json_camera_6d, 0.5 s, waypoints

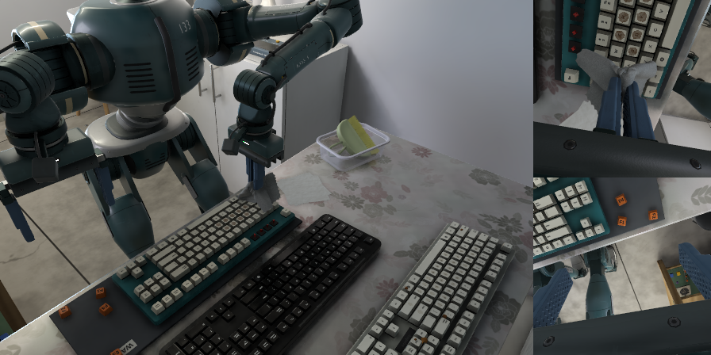R -297 54 604, 0 81 59, -75 39 -53, 110. L -23 9 842, -1 80 60, -73 -42 54, 5. Base. Camera 599, 0 -81 -59
{"right": {"position": [-0.297, 0.054, 0.604], "rotation": [0.659, 0.446, -0.606, -0.752, 0.391, -0.530], "gripper": 0.110}, "left": {"position": [-0.023, 0.009, 0.842], "rotation": [-0.683, 0.433, -0.588, -0.730, -0.416, 0.542], "gripper": 0.005}, "base": [0.000, 0.000, 0.000]}

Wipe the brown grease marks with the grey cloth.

{"right": {"position": [-0.296, 0.054, 0.604], "rotation": [0.659, 0.446, -0.606, -0.752, 0.391, -0.530], "gripper": 0.110}, "left": {"position": [-0.024, 0.022, 0.852], "rotation": [-0.688, 0.430, -0.585, -0.726, -0.416, 0.547], "gripper": 0.000}, "base": [0.000, 0.000, 0.000]}
